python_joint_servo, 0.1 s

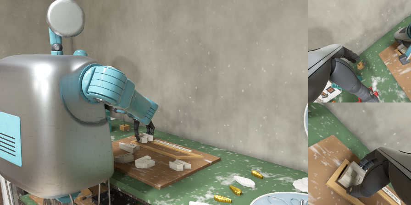R joints 64 -14 -76 53 17 -76 75, 551 104 49, 2 -1 -100, 100 -9 2, 49, tips 15 13 125, 21 76 125, 4 77 125. L joints 59 62 -42 126 56 -89 51, 463 283 239, 0 0 -100, -100 0 0, 96, tips 15 12 123, 21 -106 124, 4 -106 125. Torso joints 359. Base. Camera -590 -993 574, 73 65 -22, 66 -75 -4
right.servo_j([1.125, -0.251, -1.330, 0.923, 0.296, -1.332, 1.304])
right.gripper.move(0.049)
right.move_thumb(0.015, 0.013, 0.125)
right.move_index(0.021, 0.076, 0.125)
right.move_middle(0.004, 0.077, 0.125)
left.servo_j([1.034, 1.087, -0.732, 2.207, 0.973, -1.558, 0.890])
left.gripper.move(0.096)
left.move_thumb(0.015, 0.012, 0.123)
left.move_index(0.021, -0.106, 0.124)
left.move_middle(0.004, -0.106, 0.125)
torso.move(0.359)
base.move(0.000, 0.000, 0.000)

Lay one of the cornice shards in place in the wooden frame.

right.servo_j([1.134, -0.251, -1.368, 0.906, 0.321, -1.308, 1.326])
right.gripper.move(0.034)
right.move_thumb(0.016, 0.030, 0.122)
right.move_index(0.020, 0.066, 0.124)
right.move_middle(0.004, 0.070, 0.124)
left.servo_j([1.036, 1.087, -0.732, 2.208, 0.974, -1.559, 0.890])
